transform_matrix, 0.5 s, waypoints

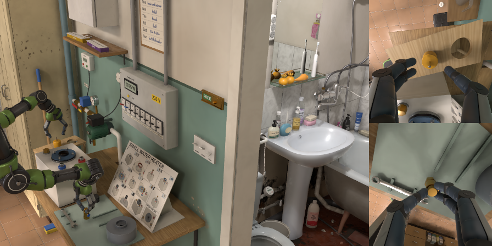R 457 -207 81, 2 0 -100, 36 -93 1, 11, tips 0 -13 145, 12 15 147, -12 14 147. L 650 322 227, 0 0 -100, 92 -40 0, 56, tips 0 37 145, 12 -36 147, -12 -36 146. Base. Camera -408 -1610 1207, 68 62 -40, 67 -74 1
right matrix: 0.934 0.358 0.017 0.457 0.358 -0.934 -0.001 -0.207 0.016 0.007 -1.000 0.081; gripper: 0.011; thumb: 0.000 -0.013 0.145; index: 0.012 0.015 0.147; middle: -0.012 0.014 0.147
left matrix: 0.399 0.917 -0.002 0.650 0.917 -0.399 -0.001 0.322 -0.002 -0.002 -1.000 0.227; gripper: 0.056; thumb: 0.000 0.037 0.145; index: 0.012 -0.036 0.147; middle: -0.012 -0.036 0.146
base: 0.000 0.000 0.000

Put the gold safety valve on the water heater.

right matrix: 0.899 0.309 0.311 0.469 0.295 -0.951 0.092 -0.105 0.324 0.009 -0.946 0.241; gripper: 0.000; thumb: 0.000 -0.002 0.141; index: 0.012 0.005 0.143; middle: -0.012 0.002 0.142
left matrix: 0.399 0.917 -0.002 0.649 0.917 -0.399 -0.001 0.322 -0.002 -0.001 -1.000 0.227; index: 0.012 -0.036 0.146; middle: -0.012 -0.036 0.147
